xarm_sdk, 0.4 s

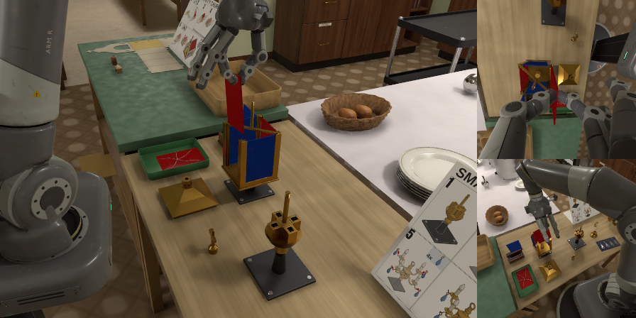R 474 232 1115, -11 -8 -99, -98 -17 12, 0, tips 0 -11 175, 30 96 176, 0 8 177, -30 95 177. Camera 248 -574 1456, 23 79 -56, 96 -26 2
arm.set_servo_cartesian([473.8, 232.5, 1115.1, 172.8, -3.4, -80.0])
arm.set_gripper_position(0)
arm.move_thumb(0.0, -11.3, 174.8)
arm.move_index(30.3, 96.2, 176.0)
arm.move_middle(0.0, 7.7, 177.3)
arm.move_ring(-30.3, 94.5, 176.5)

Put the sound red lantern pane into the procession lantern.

arm.set_servo_cartesian([473.8, 229.8, 1103.5, 172.7, -0.2, -79.8])
arm.move_thumb(0.0, 15.9, 159.1)
arm.move_index(30.3, 95.8, 176.2)
arm.move_middle(0.0, -34.2, 148.2)
arm.move_ring(-30.3, 94.4, 176.6)
